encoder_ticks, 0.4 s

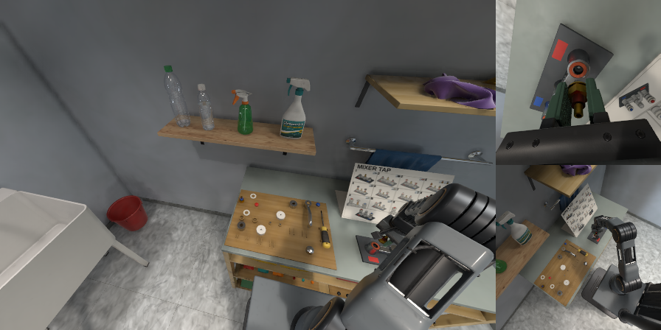R joints 39 41 99 0 39 -168, 430 -300 124, 0 0 -100, 78 63 0, 23. Torso joints 554. Base. Camera 21 184 808, 72 16 -68, 21 -98 0
2493,2520,3176,2051,2497,134,23,554,0,0,2048

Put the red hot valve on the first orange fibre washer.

2493,2556,3170,2051,2466,134,13,554,0,0,2048
